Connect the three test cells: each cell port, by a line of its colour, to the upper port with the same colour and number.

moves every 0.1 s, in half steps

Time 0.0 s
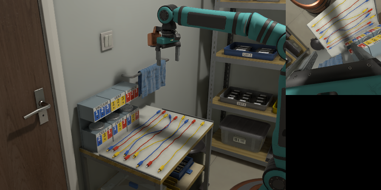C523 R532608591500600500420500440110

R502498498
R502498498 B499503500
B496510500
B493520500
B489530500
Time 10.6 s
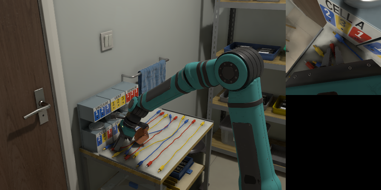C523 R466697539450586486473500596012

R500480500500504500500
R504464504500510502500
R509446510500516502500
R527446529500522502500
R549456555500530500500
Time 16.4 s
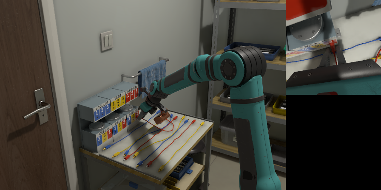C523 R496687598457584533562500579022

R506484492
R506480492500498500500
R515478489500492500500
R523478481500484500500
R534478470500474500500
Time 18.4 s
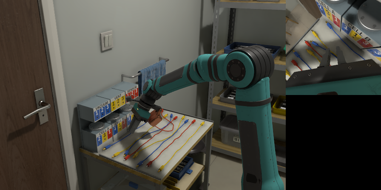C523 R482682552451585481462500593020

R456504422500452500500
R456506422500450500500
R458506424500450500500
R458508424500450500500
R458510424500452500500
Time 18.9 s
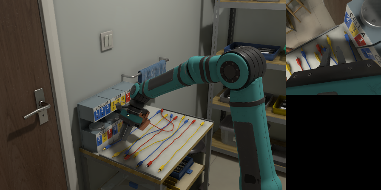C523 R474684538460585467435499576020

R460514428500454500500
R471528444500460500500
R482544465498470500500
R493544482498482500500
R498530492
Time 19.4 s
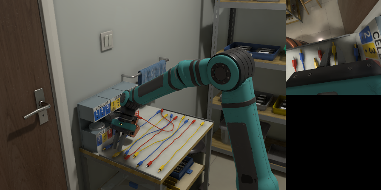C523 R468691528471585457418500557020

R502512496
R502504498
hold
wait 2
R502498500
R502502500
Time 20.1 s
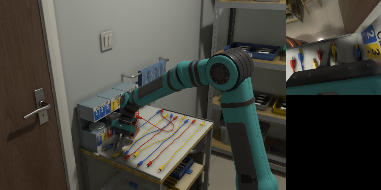C523 R468693528471585457417500556020

R502506500
R500510498502502500500
R500510498
R502510498
R502510498500502500500
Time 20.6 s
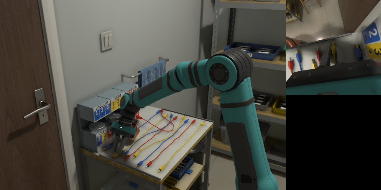C523 R468694528470586458418500557020

R502512498
R502510498500502500500
R502506500
hold
hold
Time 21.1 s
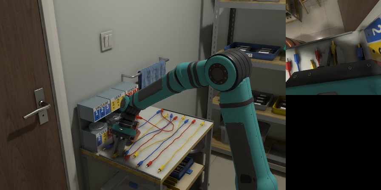C523 R468697528470586458418500558020

hold
R500498498500500500480
hold
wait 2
R502494500500502500500
R500482500500506500500
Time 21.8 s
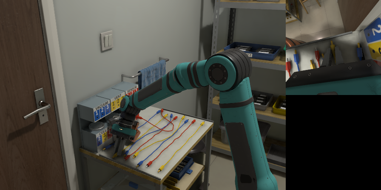C523 R468697528470586458418500558012

R502466502500514500500
R506450508500526500500
R513446521500536502500
R524454537500542502500
R536466550500546502500
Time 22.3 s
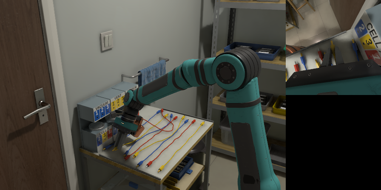C523 R470689530463585464430500572012

R541478560500550500500
R545484564500550500500
R547488566500550500500
R549488567500550502500
R549488567500550502500
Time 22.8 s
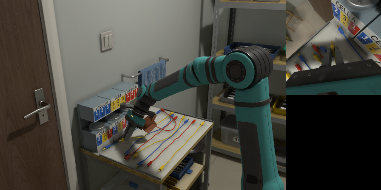C523 R478686543452585478459500591012

R549490567500552500500
R549492567500552500500
R549492567502550500500
R551494567502550500500
R551496569502550500500
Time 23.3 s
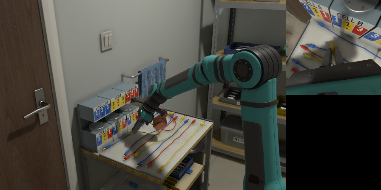C523 R487684556447585495490500600012

R551498567500550500500
R551498567500552500500
R553500567500552500500
R551500567502552500500
R545502568502550502500
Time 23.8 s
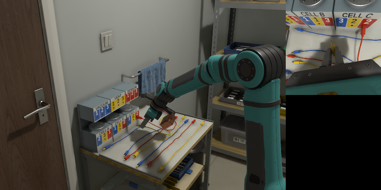C523 R499685572449585516530500595012

R531502570502548502500
R505506564502542500500
R477510555500532500500
R468510536500520500500
R475504523
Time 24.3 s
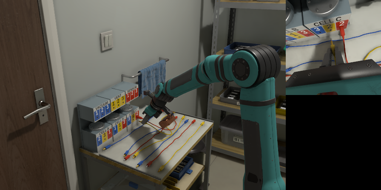C523 R499687584455584529554500584012

R488500509
R494498504
hold
hold
hold
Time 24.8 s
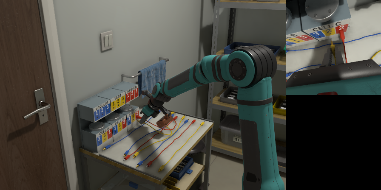C523 R497687586455584530556500583012

hold
R492498504
R482498509
R475498513
R477496515
R481496513
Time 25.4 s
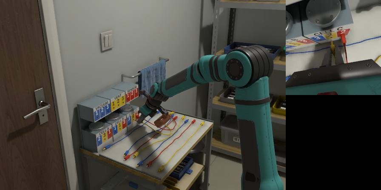C523 R494687587455584530556500583012

R486498509
R488498507
R488496505
R492496504
hold
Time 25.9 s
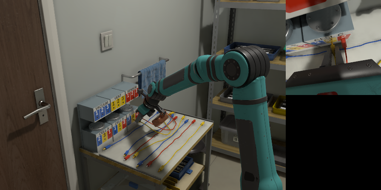C523 R492687589456584530556500583012

hold
R488498505
R479498511
R475498515
R473498515502500502500
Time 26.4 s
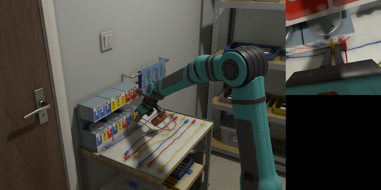C523 R490687590456585529556500583012

hold
R477498511
hold
hold
hold
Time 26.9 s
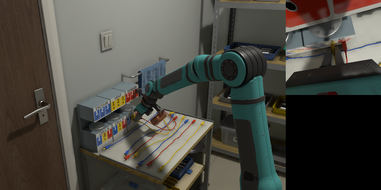C523 R490687591457586529556500583012

hold
hold
hold
hold
hold
R492498502
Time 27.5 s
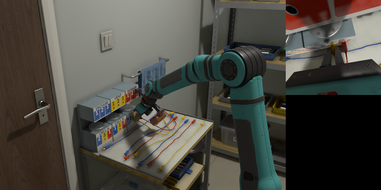C523 R489687591457585529556500583012

R498498498
R502498494
R506498492
hold
hold
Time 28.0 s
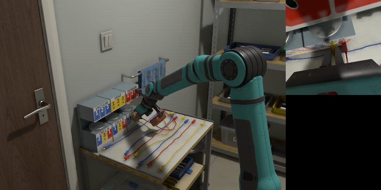C523 R489687591455584531556500583012

hold
R505494490500498500510
R506490490500498500508
R508484490
R506480492
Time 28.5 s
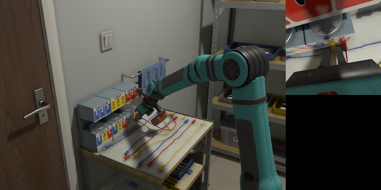C523 R491685590455584530556500583020

R509480488
R515478481
R524478465
R522480453
R493488440502500502500
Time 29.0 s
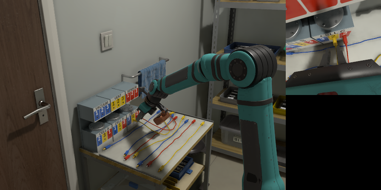C523 R494682584455584530556500583020

R456500430
R422516428
R409526435500500502500
R422540458
R445552481500500502500
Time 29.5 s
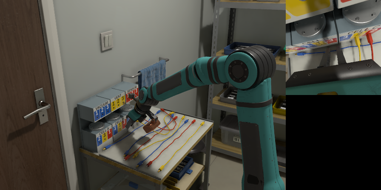C523 R480685573454583531556500583020

R468556496
R486552501
R496536500
R500526498
R502516498
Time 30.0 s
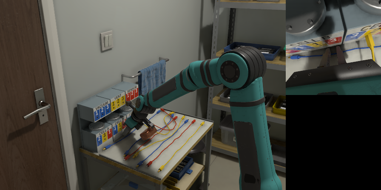C523 R476695572454583531556500583020

hold
R504502494
R505500490
R505498482500498500500
R501498474500494500500
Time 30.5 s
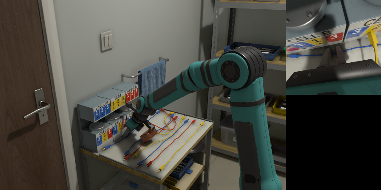C523 R477697571454583531556500583020

R494498466500488500500
R486498459500482498500
R482498455500478498500
R480498453498476498500
R480498451498474498500
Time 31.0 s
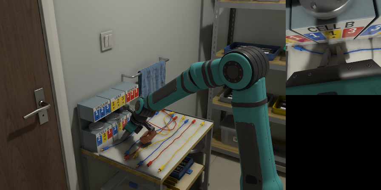C523 R474697562451584524544500590020

R480498451498470498500
R485498449500464498500
R489496447500458498500
R497496450498454498500
R502496452498452496500
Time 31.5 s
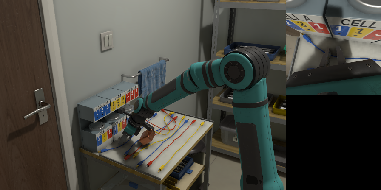C523 R471697552448585510518500598020

R510498460498454496500
R516496469500460498500
R513490481500474498500
R509482488
R500472494500494500500
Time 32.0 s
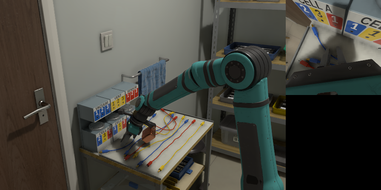C523 R473695547449586499497499600020

R494466492500492500500
R479468485500482500500
R463476476500474500500
R457486474498470500500
R461494474498470500500
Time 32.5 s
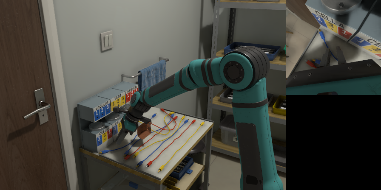C523 R468691544450586491483500599020

R473498483
R487504489500488502500
hold
R500504498
hold
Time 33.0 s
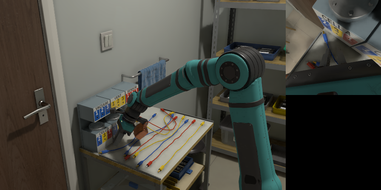C523 R465691542450585487476500597020

hold
hold
hold
R479498477506492502513
R458498454512484503500
R445498441514478505500
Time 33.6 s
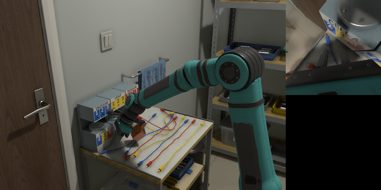C523 R462692539449585488472497596033

R451498445514480505500
R466498462508486502500
R479498477
R491496490
R494496494
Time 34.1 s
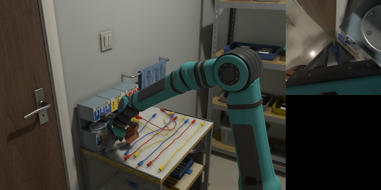C523 R455692532450585488463492593033

R498496496
hold
hold
hold
R502500500500500502490
R504502502
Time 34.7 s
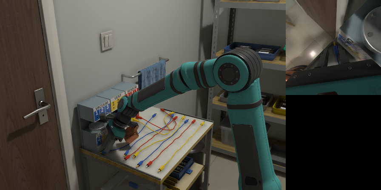C523 R454692532449585488463492593023

R506506504
R504508504
R502510502
R502512500
R502512498
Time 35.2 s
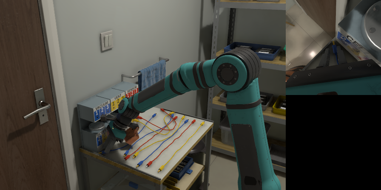C523 R455694532449585488463491593023

R502512498
R502510498
hold
R502498500
R502496498
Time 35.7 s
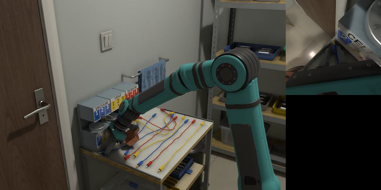C523 R455696532448585488464491593024

hold
hold
hold
hold
hold
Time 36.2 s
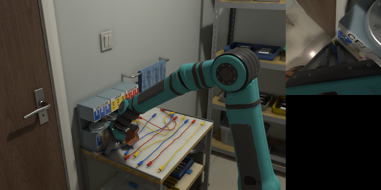C523 R455695532449585488463491593023

R500500498
R500504498
R500506498
R500506498500500498500
hold
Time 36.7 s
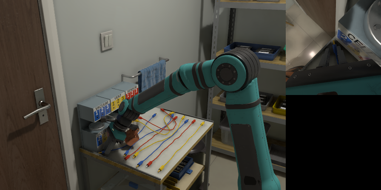C523 R455696532449585488464491593024

hold
R502498498500500500500
hold
hold
hold
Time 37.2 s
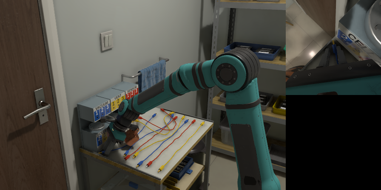C523 R455696532449585489464491593023

hold
hold
R502496498500500500477
hold
hold
